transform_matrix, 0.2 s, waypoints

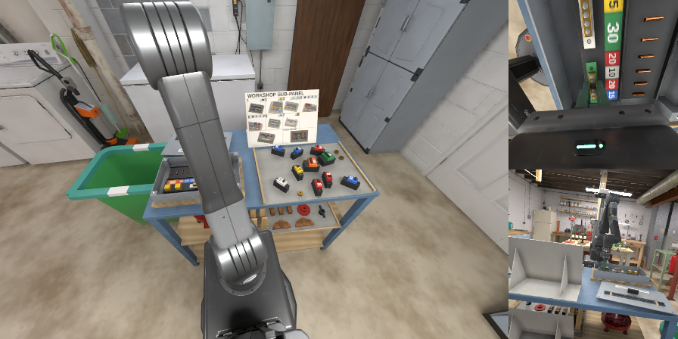R 415 38 57, 0 -1 -100, 100 -6 0, 11. Camera -91 -15 667, 66 -12 -74, -18 -98 0
matrix: 0.056 0.998 -0.002 0.415 0.998 -0.056 -0.007 0.038 -0.007 -0.001 -1.000 0.057; gripper: 0.011

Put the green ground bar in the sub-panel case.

matrix: 0.056 0.998 -0.002 0.415 0.998 -0.056 -0.004 0.038 -0.004 -0.002 -1.000 0.054; gripper: 0.000
